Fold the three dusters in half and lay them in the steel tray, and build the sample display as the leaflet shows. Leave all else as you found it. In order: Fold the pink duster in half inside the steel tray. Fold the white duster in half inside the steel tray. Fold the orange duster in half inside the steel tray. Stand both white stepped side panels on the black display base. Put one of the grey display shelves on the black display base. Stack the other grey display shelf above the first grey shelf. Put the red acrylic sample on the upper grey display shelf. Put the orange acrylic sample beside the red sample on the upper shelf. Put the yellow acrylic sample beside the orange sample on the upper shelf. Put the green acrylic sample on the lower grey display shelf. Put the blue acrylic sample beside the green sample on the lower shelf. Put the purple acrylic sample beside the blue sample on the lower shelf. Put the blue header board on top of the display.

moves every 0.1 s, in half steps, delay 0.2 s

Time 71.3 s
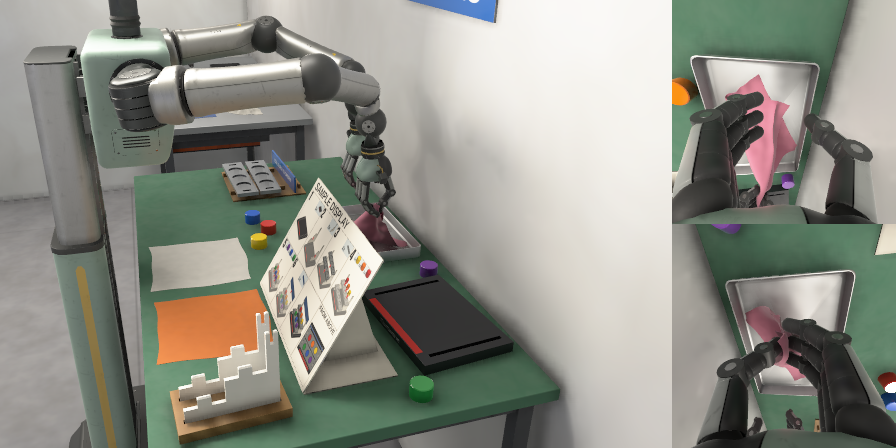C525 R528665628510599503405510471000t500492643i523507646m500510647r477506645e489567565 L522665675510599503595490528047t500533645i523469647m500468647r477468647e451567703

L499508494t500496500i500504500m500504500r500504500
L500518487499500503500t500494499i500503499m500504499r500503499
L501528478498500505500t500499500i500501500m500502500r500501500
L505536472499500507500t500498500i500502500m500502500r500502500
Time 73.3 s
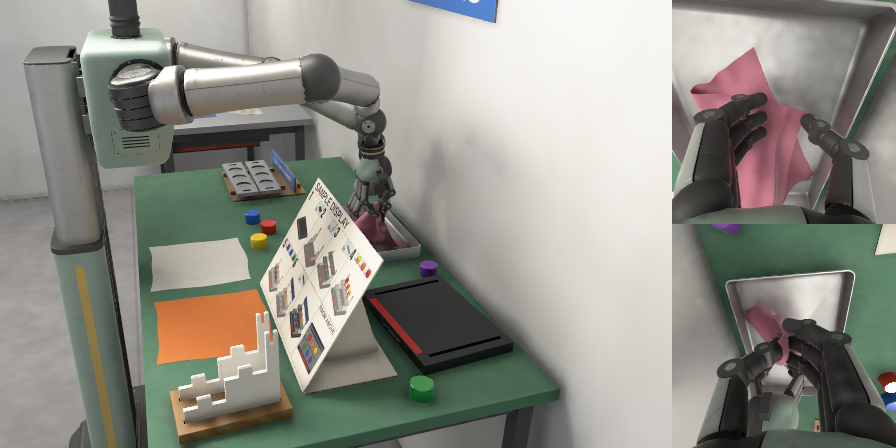C525 R528665628510599503405510471000t500492643i523507646m500510647r477506645e489567565 L525691663500600500596500529038t500529645i523473647m500473647r477472647e455590676

L494502501
L495504502
hold
L494504501
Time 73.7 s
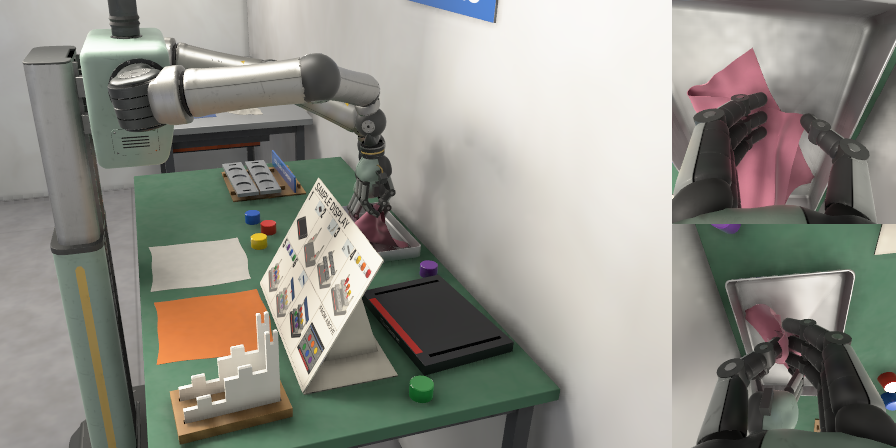C525 R528665628510599503405510471000t500492643i523507646m500510647r477506645e489567565 L525693663500600500596500529038t500529645i523473647m500473646r477472646e455591675

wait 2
Lt500499500i500501500m500501500r500501500
Lt500495500i500505500m500504500r500505500
Lt500492500i500508500m500508500r500508500
Lt500489500i500511500m500511500r500511500
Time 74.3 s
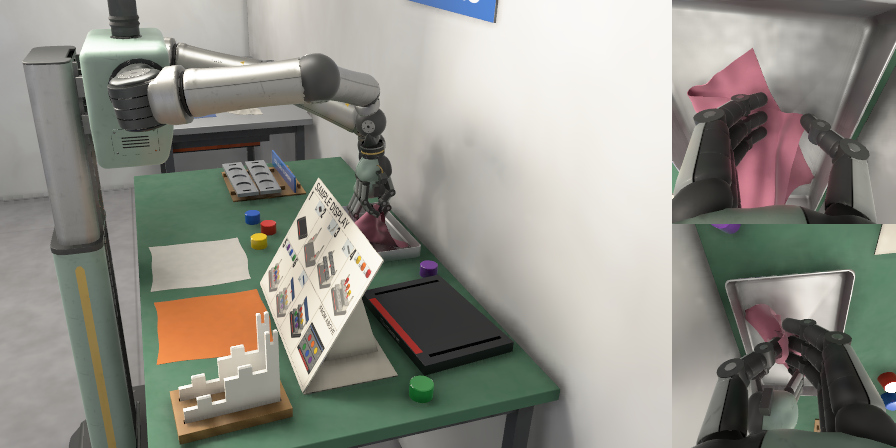C525 R528665628510599503405510471000t500492643i523507646m500510647r477506645e489568565 L525693663500600500596500529037t500528645i523473646m500473646r477473646e455592674

Lt500490500i500510500m500511500r500511500
Lt500492498i500503500m500502500r500503500
Lt500484494i500508498m500507498r500507498
Lt500478489i500511496m500510496r500511496
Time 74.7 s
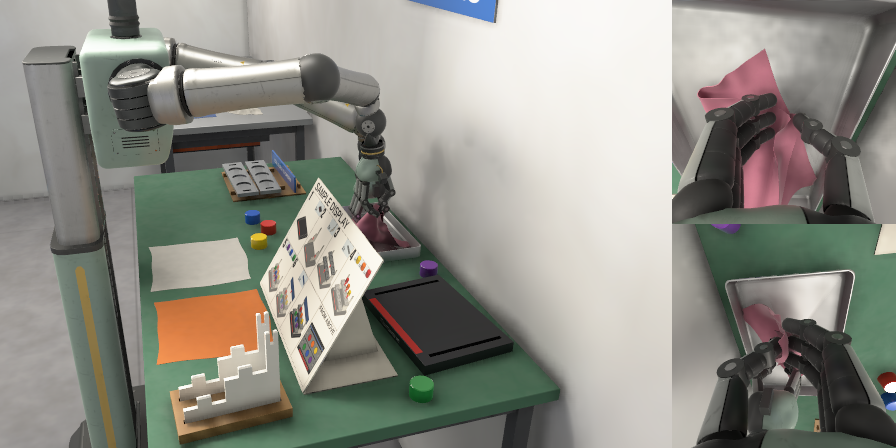C525 R528665628510599503405510471000t500492643i523507646m500510647r477506645e489568565 L525693663500600500596500528016t500518645i523484646m500484646r477484646e455592674

L495502502t500481492m500510497
Lt500489495i500507498m500507498
Lt500494498i500503500m500506499r500503500
Lt500497500i500500501m500506499r500500501
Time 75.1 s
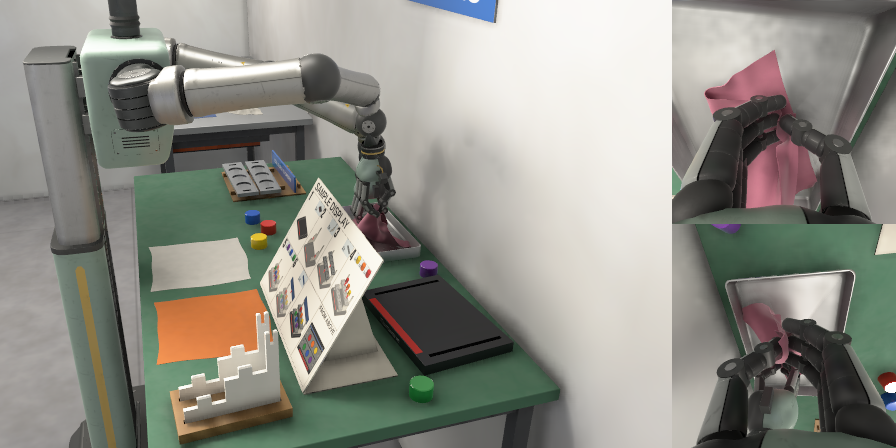C525 R528665628510599503405510471000t500492643i523507646m500510647r477506645e489567565 L525693663500600500596500529000t500503639i523494643m500488644r477493643e455592674

Lt500500501i500498502m500505500r500498502
Lt500502502i500497502m500503500r500497502
Lt500504503i500497502r500497502
Li500497501m500502500
Li500499500m500502500
Lt500500501m500502500
Lt500499500r500500501
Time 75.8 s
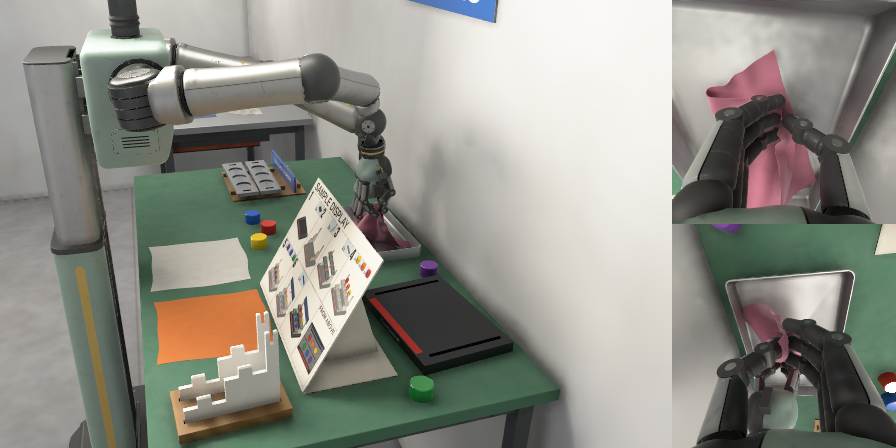C525 R528665628510599503405510471000t500492643i523507646m500510647r477506645e489567565 L525693663500600500596500529000t500507643i523492645m500489645r477492646e455592674

Lm500502500
Li500501500
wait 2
Lm500503500
L492498502
L493494503r500501500
R498498501 L491488504t500498499
L491482504501498497500
L489476505
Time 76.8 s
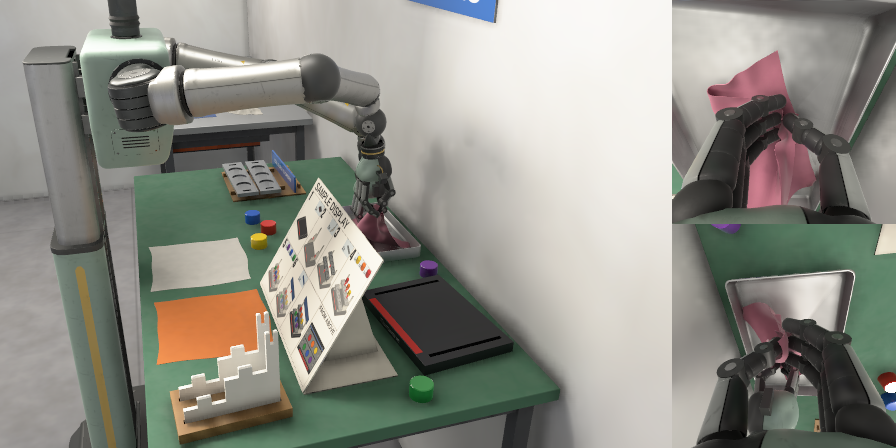C525 R528665628510599503405510471000t500492643i523507646m500510647r477506645e489568565 L525693663500600500596500528000t500507643i523493645m500490646r477492646e455591675

R498498501 L489476505501500497500
L491476504
L488476503501500497500
R498498501 L490472507500500496500
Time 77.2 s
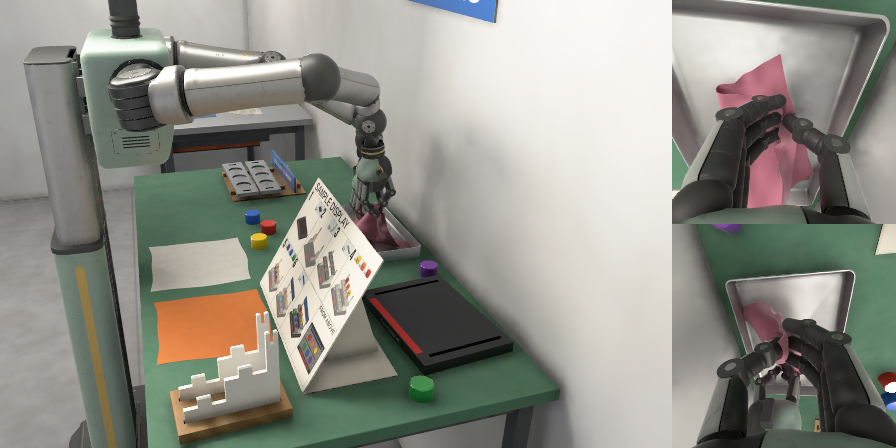C525 R528665629510599503405510471000t500492643i523507646m500510647r477506645e489567565 L524689664502600501596498529000t500507643i523493645m500490646r477493646e455586682

R498496501 L488470508500500496500
R499494498501500497500 L487466510
L483464512501500497500
R499494498 L483464512502500495500
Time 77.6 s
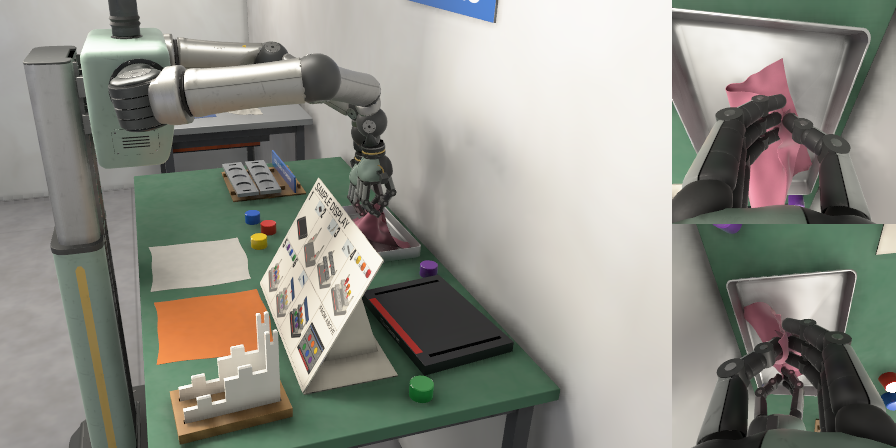C525 R528665629510599503405510471000t500492643i523507646m500510647r477506645e489567565 L523683665505600501596495529000t500507643i523493645m500490646r477493646e455581689

R501494497 L483466512
R501494497501500497500 L484464514500500496500
R501494497 L486464513500500496500
R499494498 L486462513500500496500
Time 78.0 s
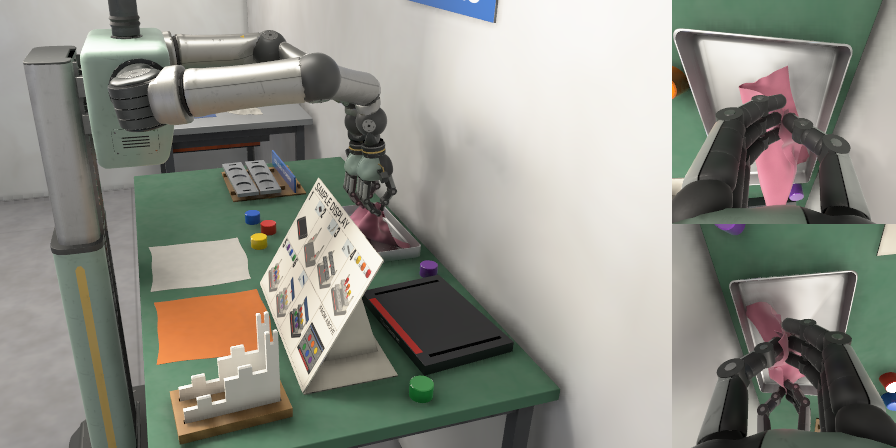C525 R529664628511599504405511471000t500492643i523507646m500510647r477506645e489567564 L520676668507600502595492529000t500507643i523493645m500490646r477493646e453575697

R499494498499500498500 L483464512503500497500
R498494496 L483462512503500497500
R499488498501500497500 L487462510500500496500
R501478497 L492458510500500496500
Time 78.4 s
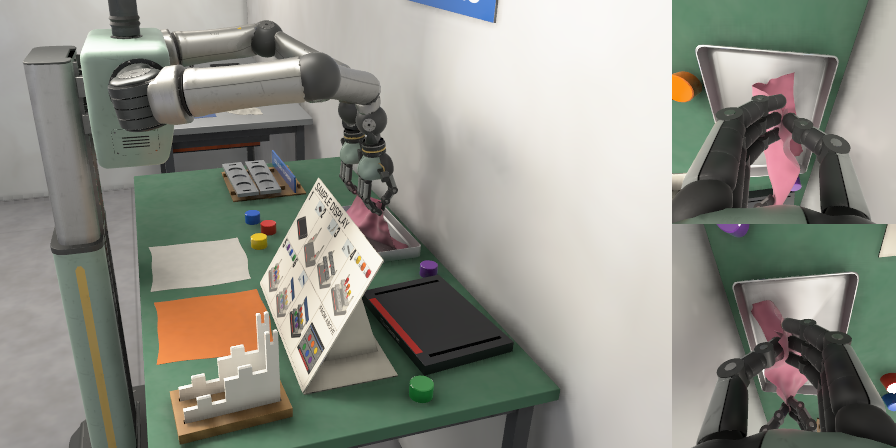C525 R529663628512599504405513471000t500492643i523507646m500510647r477506645e489566563 L517669670510599503595489529000t500507643i523493645m500490646r477493646e450570704

R502468499502500495500 L493454508502500495500
R502458499502500495500 L495450504502500495500
R502450499502500495500 L497448503502500495500
R502446499502500495500 L500444504502500495500
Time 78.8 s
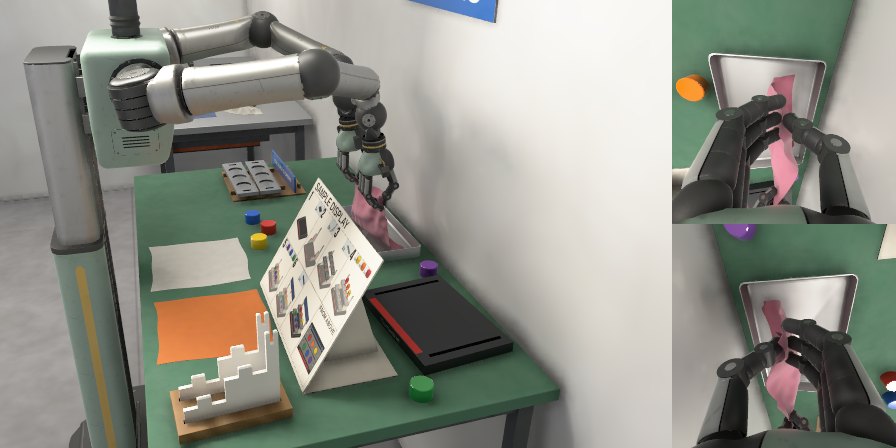C525 R530659627515599505405515471000t500492643i523507646m500510647r477506645e488564561 L516659673515599504595485529000t500507643i523493645m500490646r477493646e447564709

R502446499499500494500 L499444503502500495500e491466500
R503444501501500493500e492464502 L501444502502500495500
R503444501502500495500e487454501 L501444502502500495500
R502444499502500495500e487458501 L499444503502500495500e489458494
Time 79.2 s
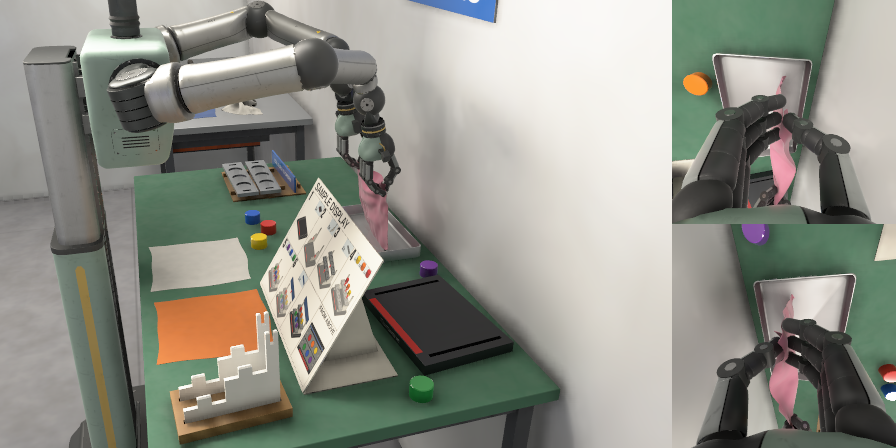C525 R531648627519598506406519471000t500492643i523507646m500510647r477506645e487558559 L516648673519598506594480528000t500507643i523493645m500490646r477493646e445557711

R502450499502500495500e491472500 L499450503502500495500e488458492
R501454497 L501454502502500495500e491470495
R499466498501500497500 L501466502e493484499
R503476501 L501476502499500498500
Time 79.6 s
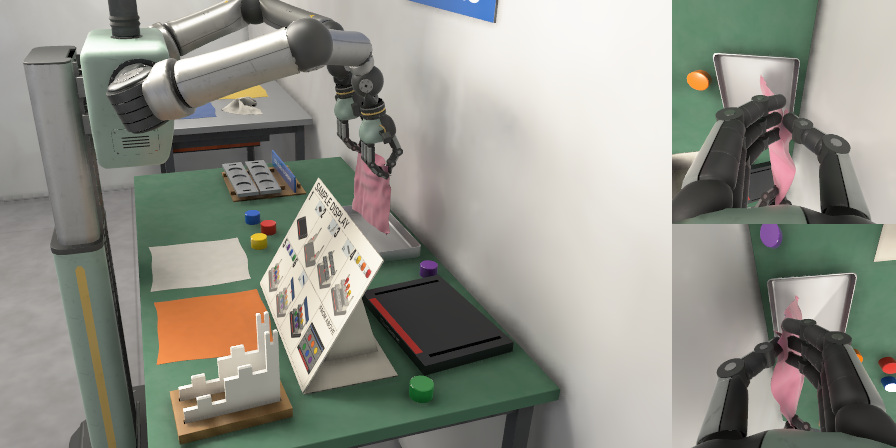C525 R532636628523597507407524472000t500492643i523507646m500510647r477506645e485549558 L516636674523597507593476528000t500507643i523493645m500490646r477493646e442548711

R500488500499500498500 L498488501
hold
hold
hold
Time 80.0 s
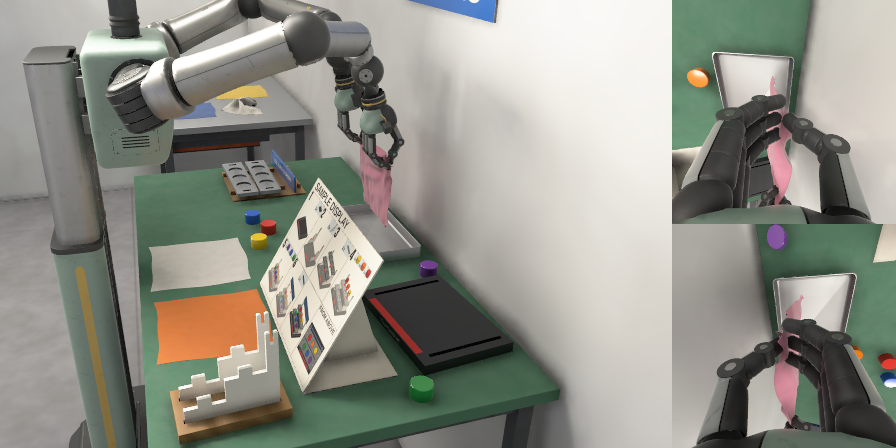C525 R533631627524597507407525472000t500492643i523507646m500510647r477506645e484547557 L517631674524597507593475528000t500507643i523493645m500490646r477493646e440545711

hold
hold
hold
hold
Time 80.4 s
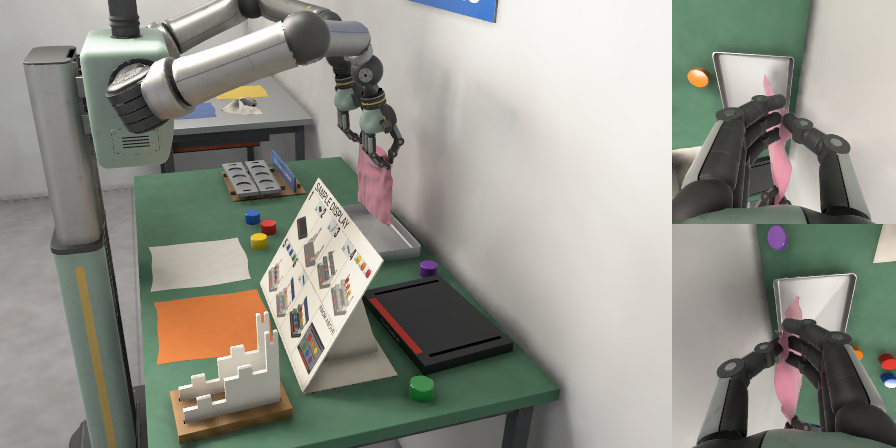C525 R533631627525597507408526472000t500492643i523507646m500510647r477506645e484547557 L517631674524597507593475528000t500507643i523493645m500490646r477493646e440545711

hold
hold
hold
hold
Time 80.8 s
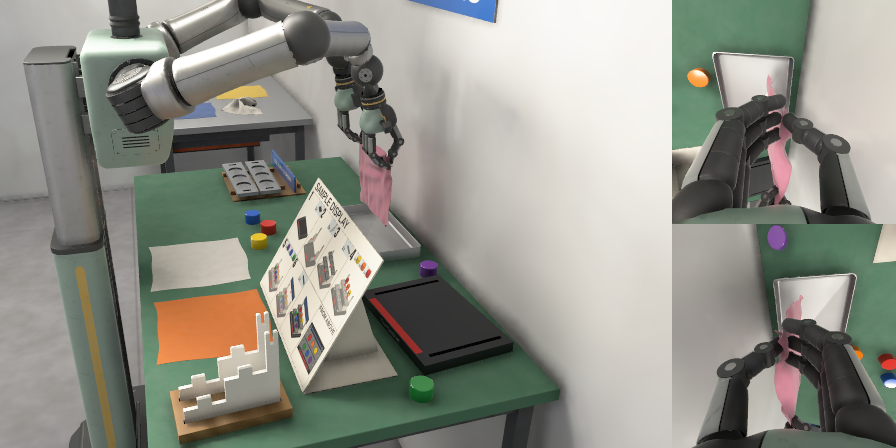C525 R533631627525597507408526472000t500492643i523507646m500510647r477506645e484547557 L517631674524597507593475528000t500507643i523493645m500490646r477493646e440545711

hold
R493500499 L493500499
R488504497 L488502497
R480506494 L479504497
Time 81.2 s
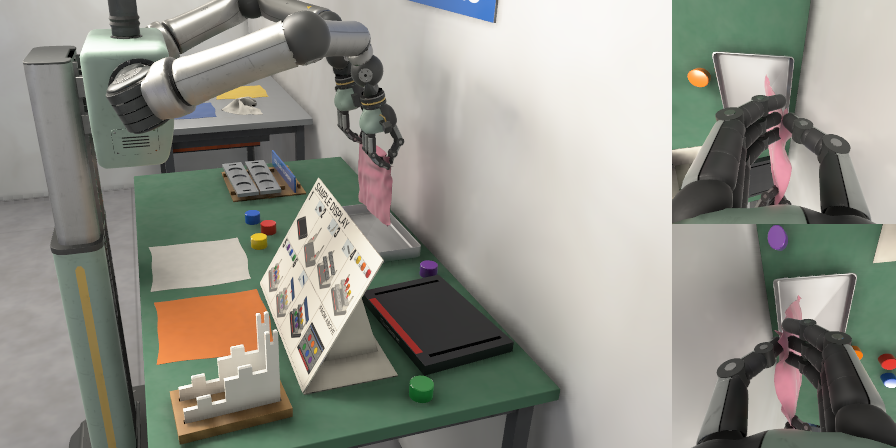C525 R533631627525597507408526472000t500492643i523507646m500510647r477506645e484547557 L517631674524597507593475528000t500507643i523493645m500490646r477493646e440545711

R473510493501500502500 L473506495
R465514492499500503500 L465510492499500503500
R460516490499500503500 L462512489
R459516488499500503500 L460512490499500503500e494492505
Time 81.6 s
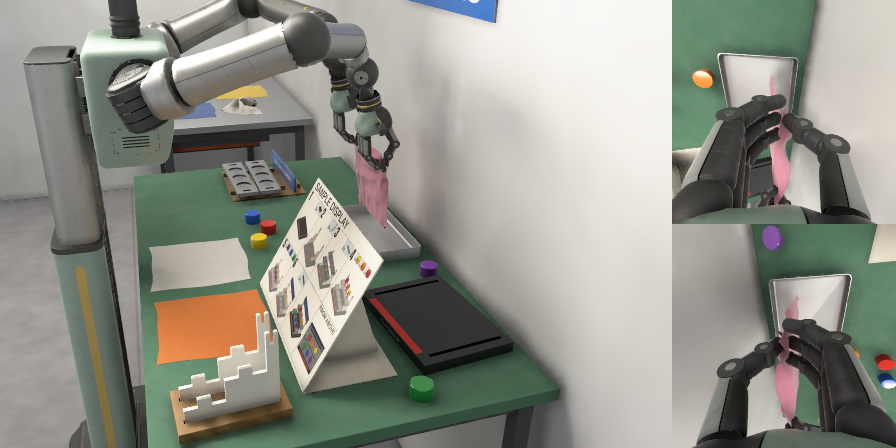C525 R529633626524597508407525472000t500492643i523507646m500510647r477506645e484547555 L513632674524597507593475528000t500507643i523493645m500490646r477493646e439545713

R459516488499500503500 L460512490499500503500e493482499
R460516490500500504500e498494495 L460512490500500504500e494490501
R460516490e495488498 L461514491
R463516491499500503500e497494497 L465512492499500503500
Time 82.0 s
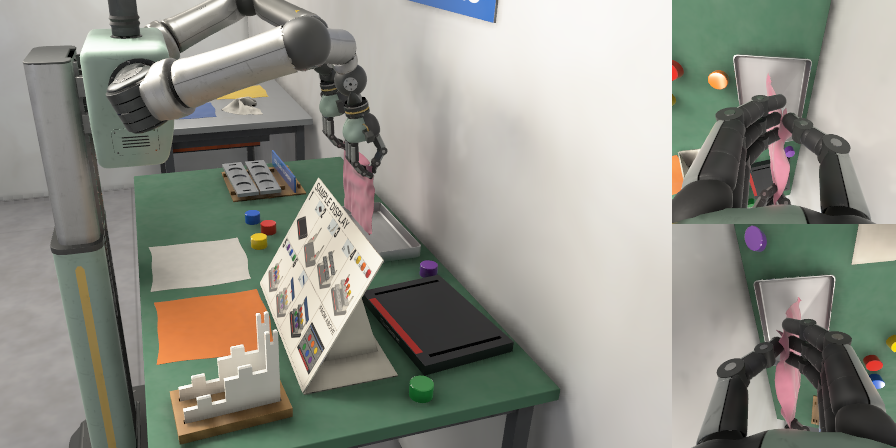C525 R522636624523597507407524472000t500492643i523507646m500510647r477506645e484548551 L506635672523597507593476528000t500507643i523493645m500490646r477493646e438543715

R467518491 L468514493
R475520494499500503500 L475518494
R482522495 L482520495
R488524497 L488524497
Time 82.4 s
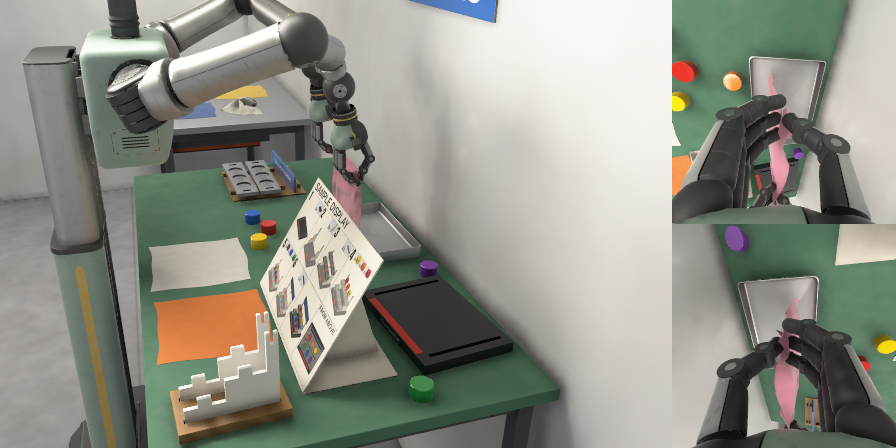C525 R514641622521598506407522472000t500492643i523507646m500510647r477506645e483547550 L498639669520598506594479528000t500507643i523493645m500490646r477493646e437544717

R492522497 L493524499
R497522499 L497522499
R503520501 L503518501
R508516503 L508516503
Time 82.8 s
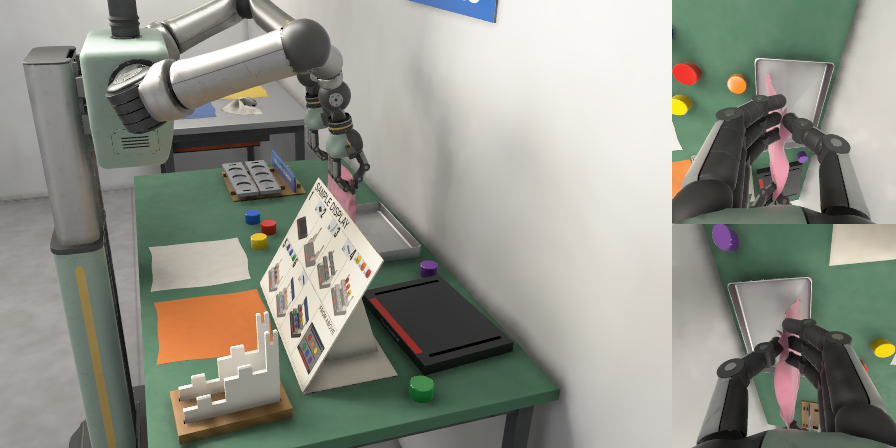C525 R511646621520598506406520472000t500492643i523507646m500510647r477506645e484550549 L496644669520598506594479528000t500507643i523493645m500490646r477493646e437547718

R513514505501500497500 L513514505
R516514506 L517514508
R518512505 L519514507501500497500
R519512507 L519512507
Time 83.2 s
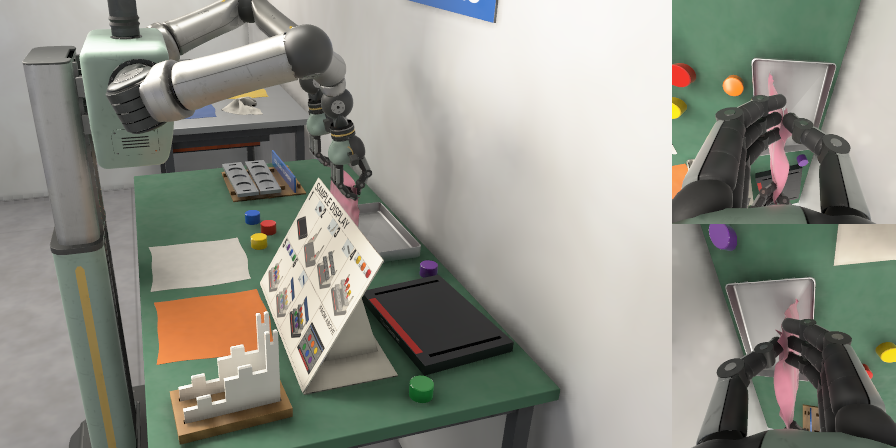C525 R513650622520598506406521472000t500492643i523507646m500510647r477506645e485552551 L498648669520598506594479528000t500507643i523493645m500490646r477493646e439549717

R518514505501500497500 L518512505
R520516504 L518514505
R520516506 L520516504501500497500
R520518506 L520520506
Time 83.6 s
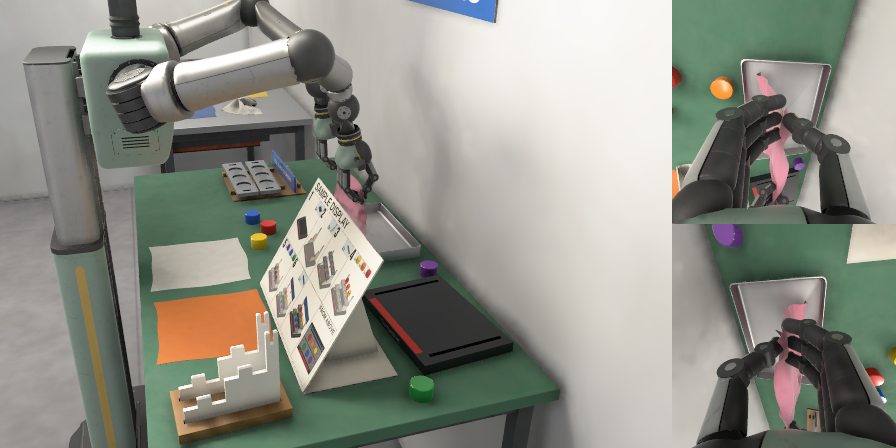C525 R518654623521598506407522472000t500492643i523507646m500510647r477506645e486555553 L502651671521598506593478528000t500507643i523493645m500490646r477493646e440552716

R519520507501500497500 L521520508
R519520507 L519520509
R520520506 L519520507
R520522506 L520522506501500497500
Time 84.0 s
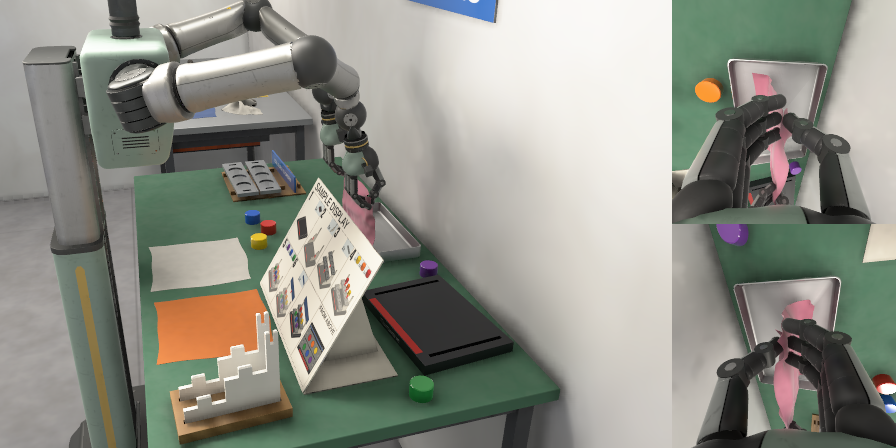C525 R522657624521597507407522472000t500492643i523507646m500510647r477506645e487558555 L507655672522597507593477528000t500507643i523493645m500490646r477493646e443555714

R520520506 L520520506
R520520506501500497500 L520522506
R520520506 L519520507499500498500
R520520506 L519520507
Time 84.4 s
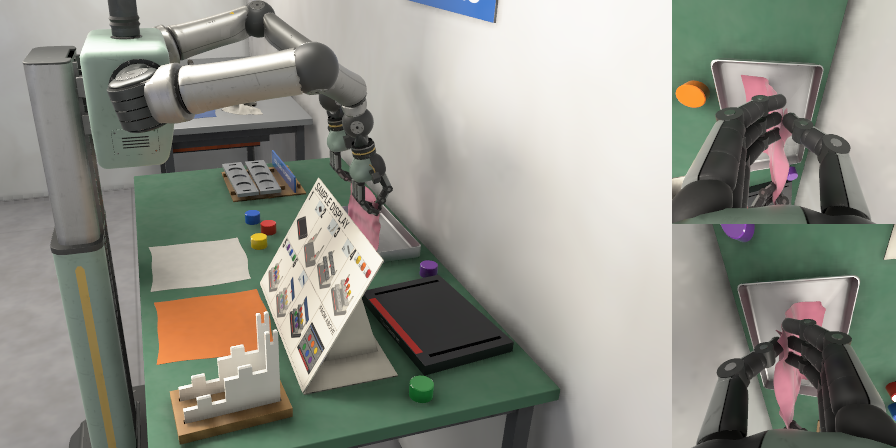C525 R528663626522597507407523472000t500492643i523507646m500510647r477506645e488561558 L512660674523597507593476528000t500507643i523493645m500490646r477493646e445559712

R519520507499500498500 L520520506
R519522507 L520522506501500497500
R520520506501500497500 L520522506
R520520506 L520520506
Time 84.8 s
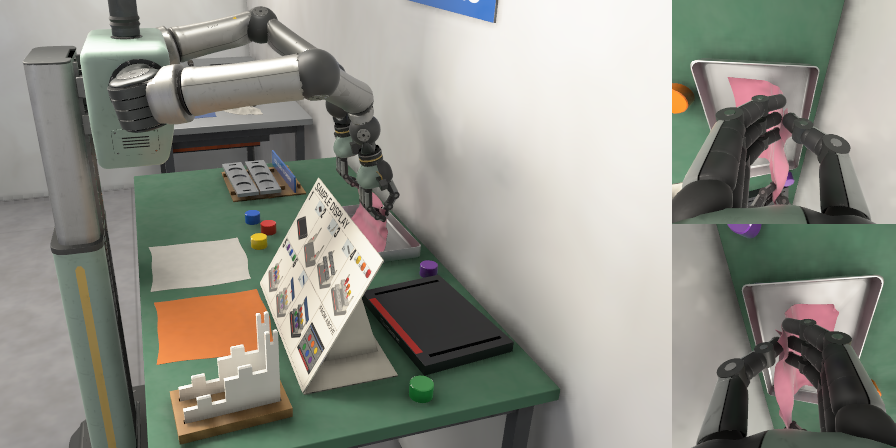C525 R532667627523597507407524472000t500492643i523507646m500510647r477506645e488565561 L516665675523597507593476528000t500507643i523493645m500490646r477493646e446562710

R520520506 L520520506
R520522506 L519522509
R520522506 L519520507501500497500
R518516505501500497500 L518516505
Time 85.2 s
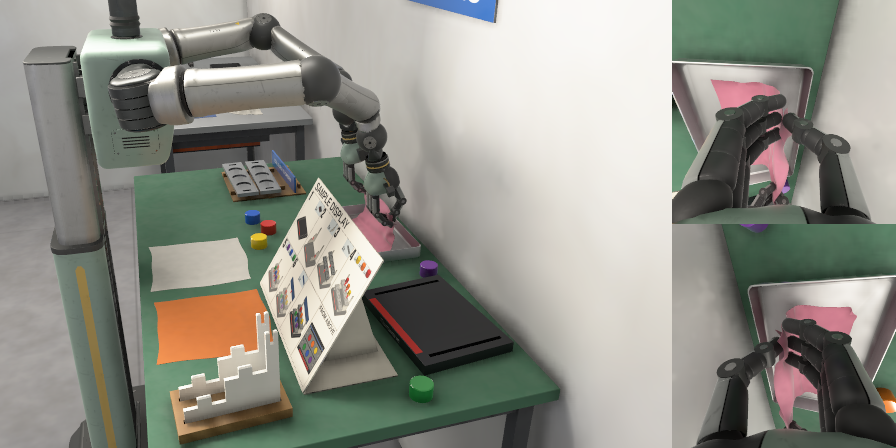C525 R538673629524597507407525472000t500492643i523507646m500510647r477506645e489569565 L522670677524597507593475528000t500507643i523493645m500490646r477493646e448567708

R513514505 L513514505
R508510503 L508508503
R505504502 L504506500
hold
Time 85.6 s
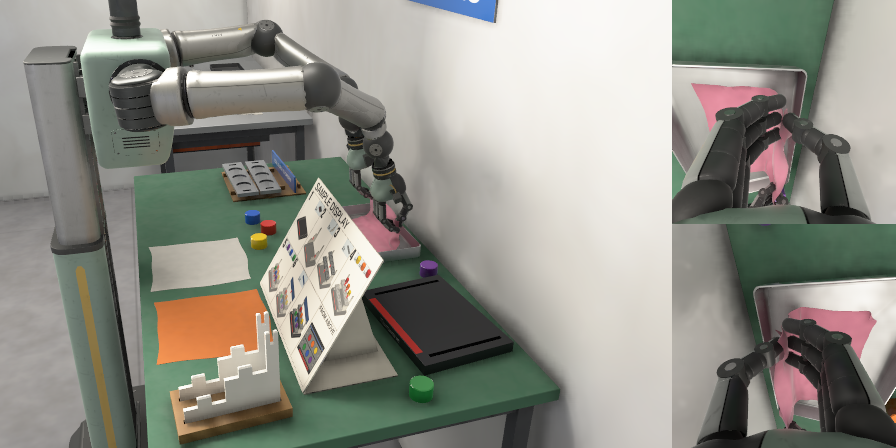C525 R542677630525597508407526472000t500492643i523507646m500510647r477506645e489573568 L526675678525597508592474528000t500507643i523493645m500490646r477493646e450570705

L498500501
hold
hold
hold
R495500498 L493498499
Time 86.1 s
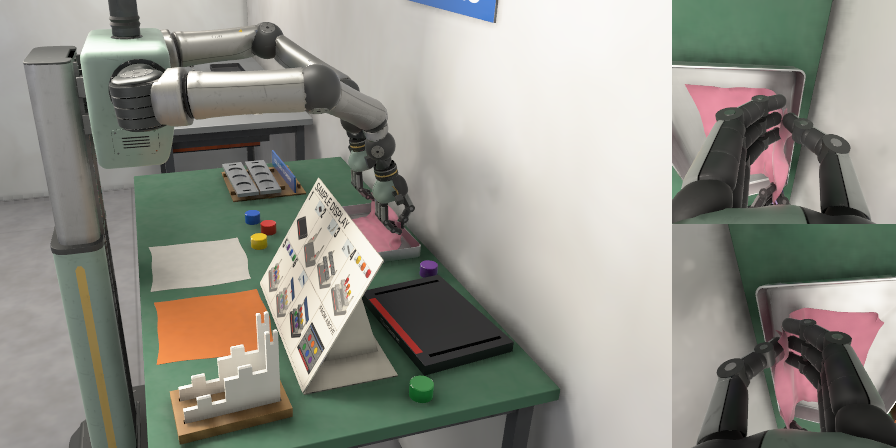C525 R543678631525597508408526472000t500492643i523507646m500510647r477506645e489574569 L527676678525597508592474528000t500507643i523493645m500490646r477493646e450571704

R489500496 L490500498
R485502496 L485500496
R482500495 L482502495
R480502494 L480502494
R482502495 L480504496
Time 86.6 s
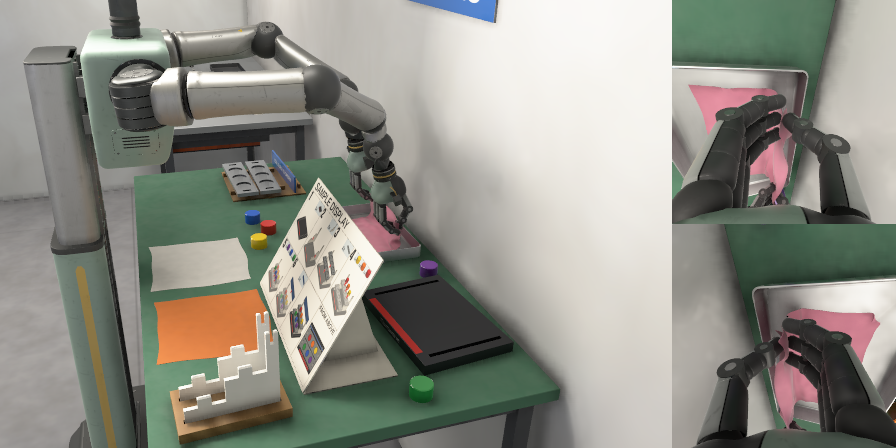C525 R542679630525597508408526472000t500492643i523507646m500510647r477506645e489574568 L526676678525597508592474528000t500507643i523493645m500490646r477493646e450571705

R483506497 L482506495
R483508497 L482508495
R482508495 L482510495
R484508494 L482510495
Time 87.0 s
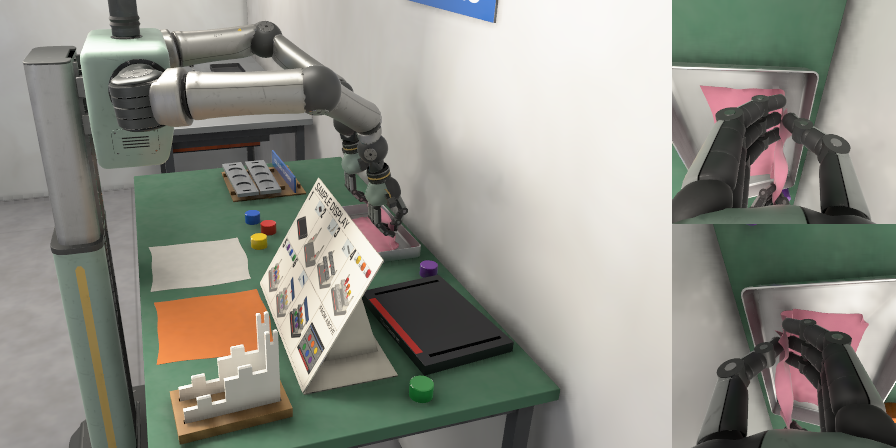C525 R538679629525596508408526472000t500492643i523507646m500510647r477506645e489574566 L523677677525597508592474528000t500507643i523493645m500490646r477493646e449571707

R485508496 L480510494
R485508496 L480510496
R485508496 L482510495
R485508496 L483510497
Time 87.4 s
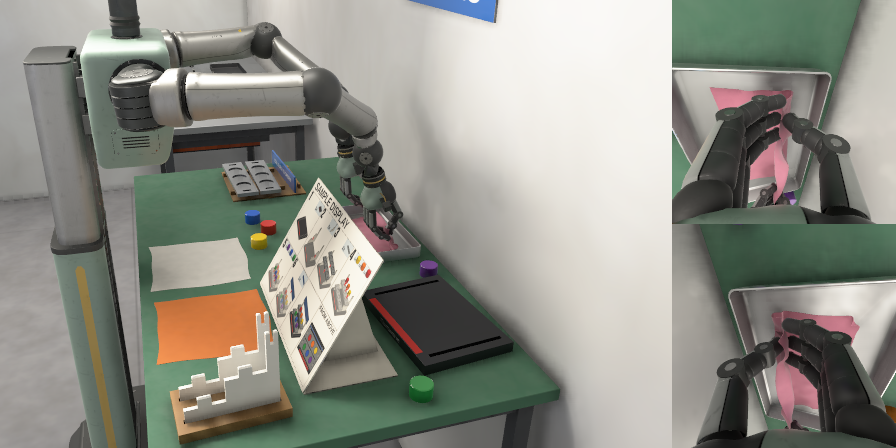C525 R535682628525597508408526472000t500492643i523507646m500510647r477506645e489575564 L519680676525597508592474528000t500507643i523493645m500490646r477493646e449572709

R485508496 L482510495
R485508496 L480510496
R485508496 L482510495
R485508496 L483510497
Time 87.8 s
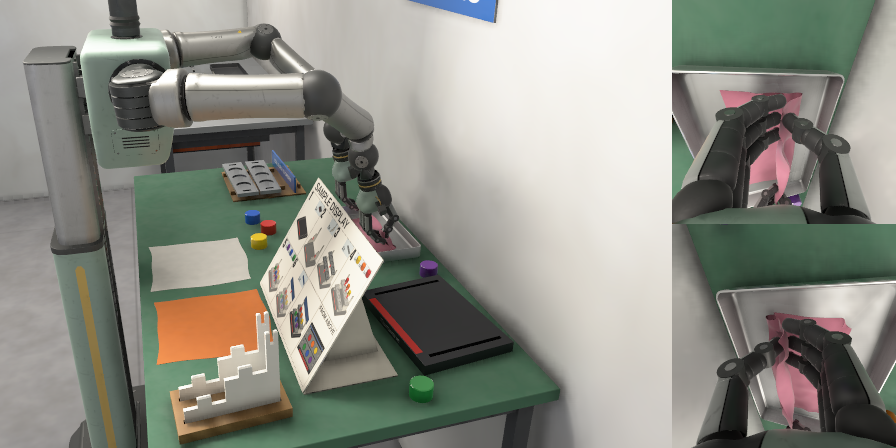C525 R532684628525597508408526472000t500492643i523507646m500510647r477506645e489576563 L515682675525597508592474528000t500507643i523493645m500490646r477493646e448573710

R487506495 L485510496
R488506497 L485508496
R488506497 L485508496
R488506497 L486508498
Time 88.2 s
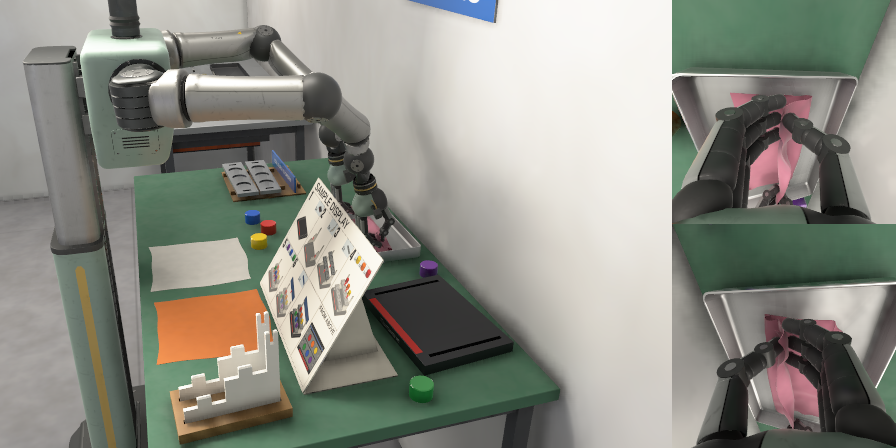C525 R530686627525597508408526472000t500492643i523507646m500510647r477506645e489576562 L512685674525597508592474528000t500507643i523493645m500490646r477493646e448575711

R488506497 L486508498
R488506497 L485508496
R488506497 L485508496
R489504496 L488508497
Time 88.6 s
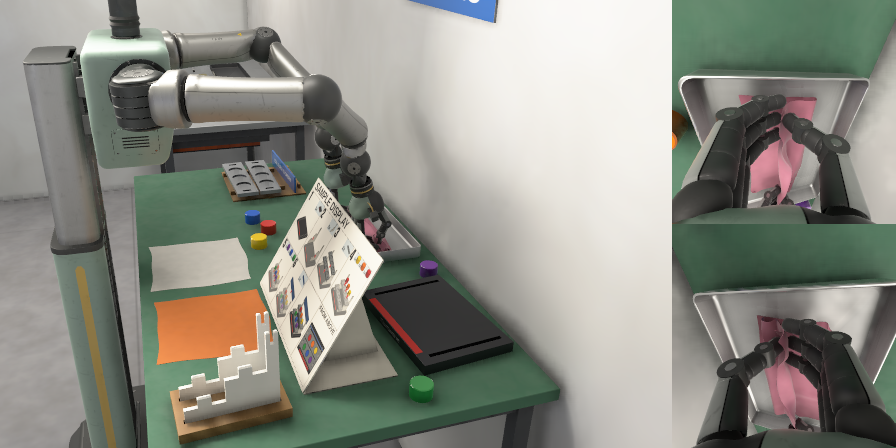C525 R527688626525597508408526472000t500492643i523507646m500510647r477506645e489577561 L510687673525597508592474528000t500507643i523493645m500490646r477493646e448576711

R491504495 L488506497
R492502497 L490504498
hold
hold
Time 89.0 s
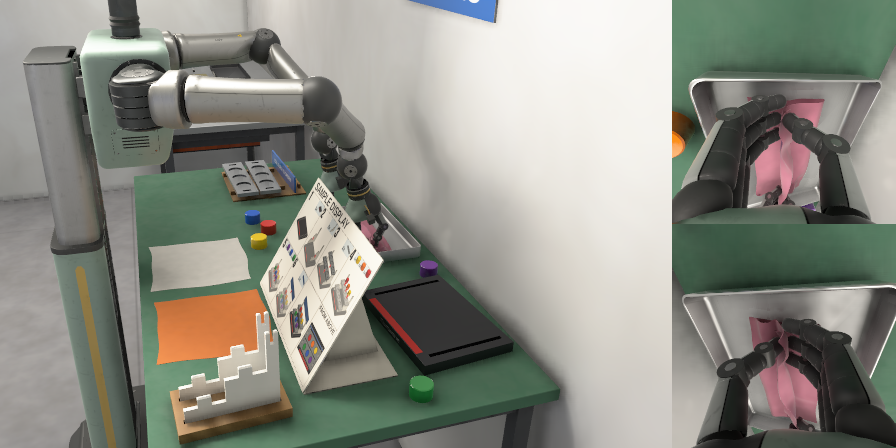C525 R526689625525597508408526472000t500492643i523507646m500510647r477506645e489578561 L507689672525597508592474528000t500507643i523493645m500490646r477493646e447577712

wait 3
R500498500
L500498500
R498498501
L497498499
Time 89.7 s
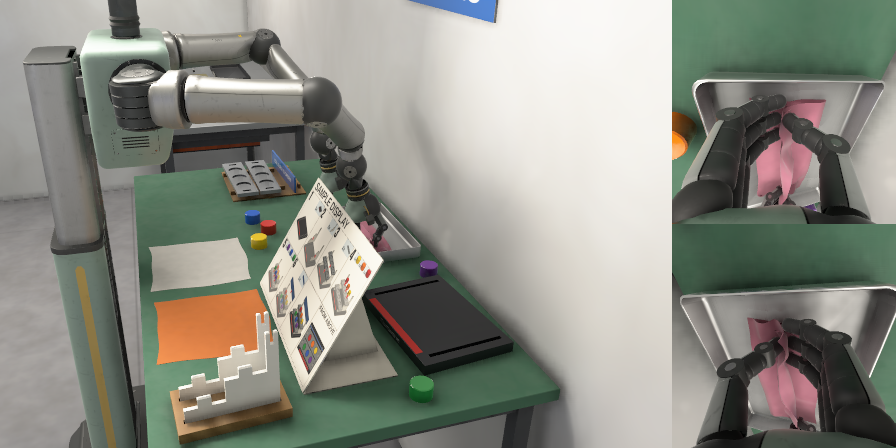C525 R525689625525597508408526472000t500492643i523507646m500510647r477506645e489578560 L507689672525597508592474528000t500507643i523493645m500490646r477493646e447577712

hold
hold
R496498500
R495498498t500497500i500504500m500501499r500504500 L496498500t500503500i500496501m500499499r500496500
R495498498t500490502i500510501m500507500r500511502 L495498498t500511502i500490502m500493501r500490501
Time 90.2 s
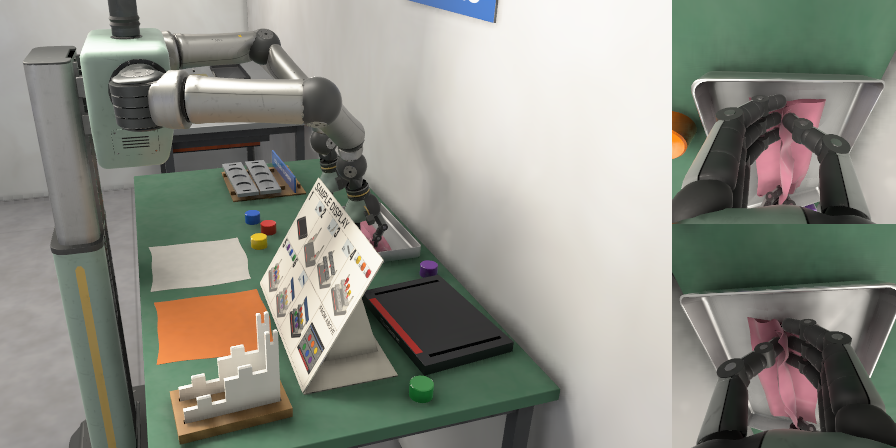C525 R525689626525597508408526472000t500492643i523507646m500510647r477506645e489578561 L507689672525597508592474528000t500507643i523493645m500490646r477493646e447577712

R492498497t500486502i500513501m500511500r500514501 L493496499t500515502i500486502m500489501r500487501
R492498497t500487502r500512501 L493496499i500489501m500490501r500489501
R492496497 L493498499
R490496498i500503500m500503500 L492498497t500504500
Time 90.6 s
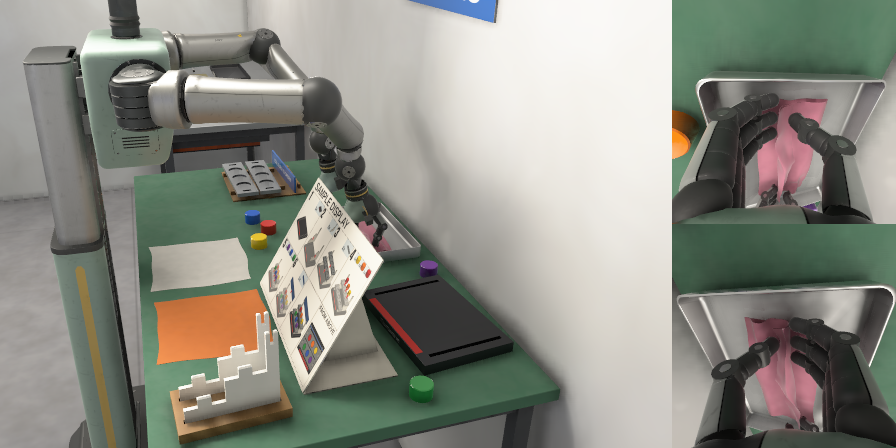C525 R524690625525597508408526472015t500483644i523517646m500517647r477516646e490578560 L506689672525597507592474528016t500517645i523483647m500483647r477483647e447577712

R490496498r500501500 L492496497
R488496499 L490496498
R486494498 L490496498
R485494496 L490494498
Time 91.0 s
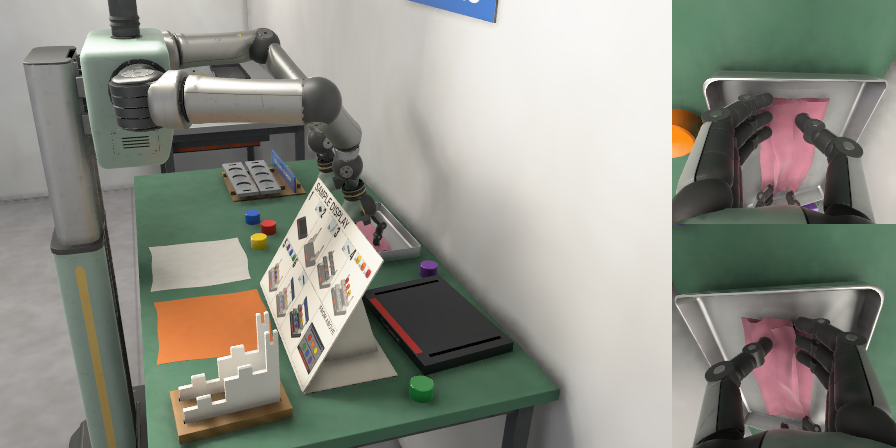C525 R523689625525596508408526472026t500477645i523521647m500521647r477521647e489578559 L505689671525597508592474528026t500522645i523479647m500479647r477479647e447577713

R485494496 L490494498
R487492495e502494504 L488492497
R488490497499500503500 L489488496
R488484497 L492482497499500503500e501488497
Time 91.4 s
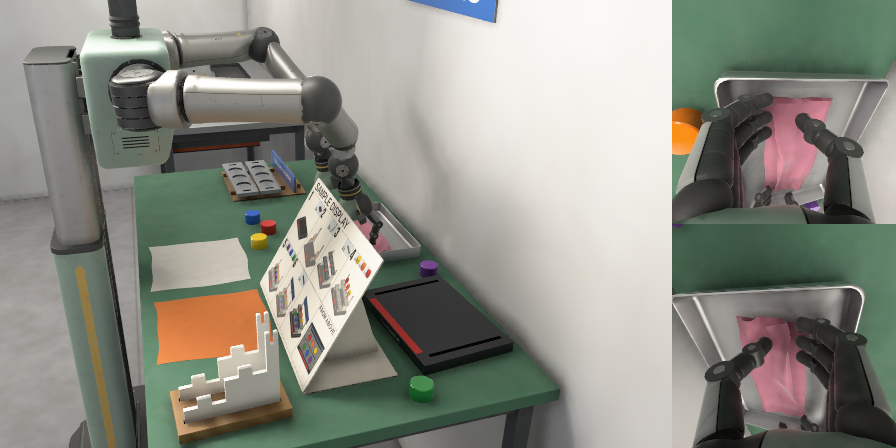C525 R520688624525597508408526472026t500477645i523521647m500521647r477521647e489577558 L503688671525597508592474528026t500523645i523479647m500479647r477479647e447576713

R488478497498500505500 L493478499498500505500e502482495
R488474497498500505500 L490474498498500505500e501486497
R488474497498500505500 L490474498498500505500e497488503
R490468498498500505500 L493468499498500505500
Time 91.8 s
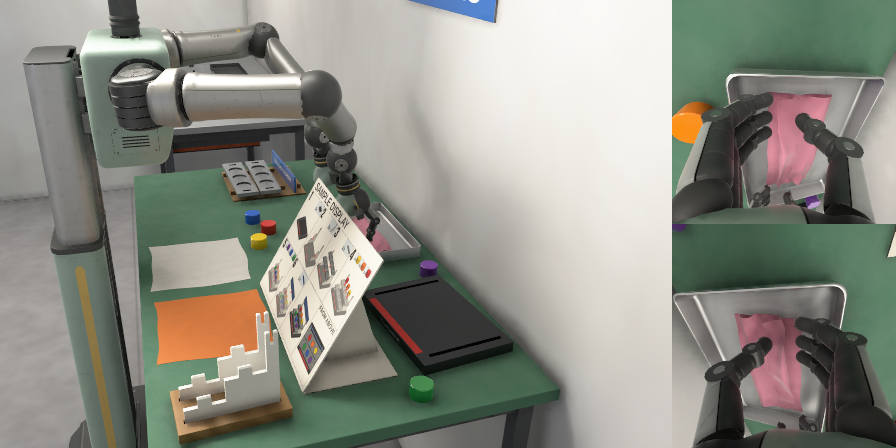C525 R518685623523597507407524472026t500477645i523521647m500521647r477521647e489574557 L502685671523597507593476528026t500523645i523479647m500479647r477479647e446573714

R490460498498500505500 L492462497498500505500
R489456496498500505500 L490456498498500505500
R489454496498500505500 L490452498498500505500
R490452498498500505500 L490452498499500507500
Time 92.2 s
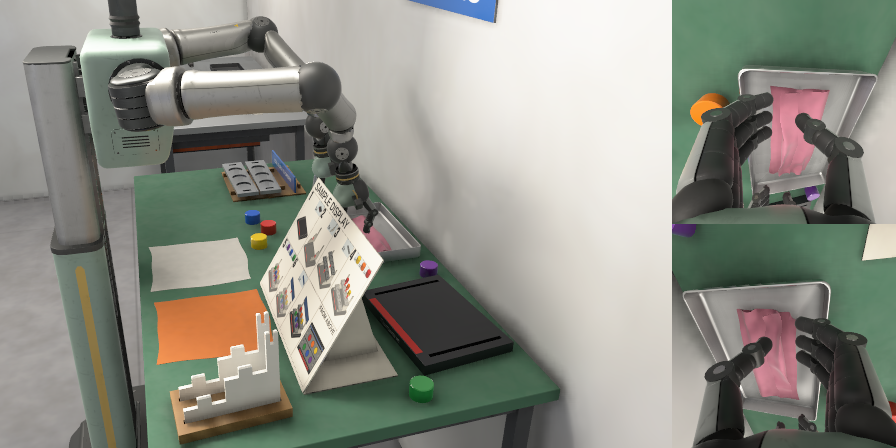C525 R516677623519598505406519472026t500477645i523521647m500521647r477521647e489570556 L500677670519598505594481529026t500523645i523479647m500479647r477479647e445569715

R490452498498500505500 L492452497
R493460499498500505500 L492460497500500504500
R495472498 L493472499500500504500
R495484498499500503500 L496486500499500503500
